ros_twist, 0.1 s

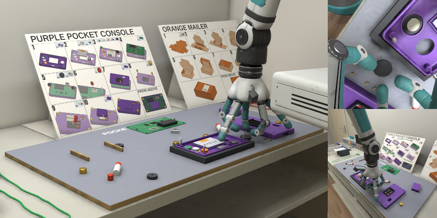R 429 64 33, 0 0 -100, 100 8 0, 36, tips 0 -26 132, 112 -36 130, 15 21 133, -15 21 133, -113 -37 129. Base. Camera -617 859 424, 86 -45 -25, -46 -89 2

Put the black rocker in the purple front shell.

twist: {linear: {x: 0.002, y: 0.001, z: -0.048}, angular: {x: 0.00, y: 0.00, z: 0.00}}
gripper: {position: 0.036}
thumb: {thumb_x: 0.000, thumb_y: 0.000, thumb_z: 0.000}
index: {index_x: 0.000, index_y: 0.000, index_z: 0.000}
middle: {middle_x: 0.000, middle_y: 0.000, middle_z: 0.000}
ring: {ring_x: 0.000, ring_y: 0.000, ring_z: 0.000}
little: {little_x: 0.000, little_y: 0.000, little_z: 0.000}
cmd_vel: {linear: {x: 0.000, y: 0.000}, angular: {z: 0.00}}
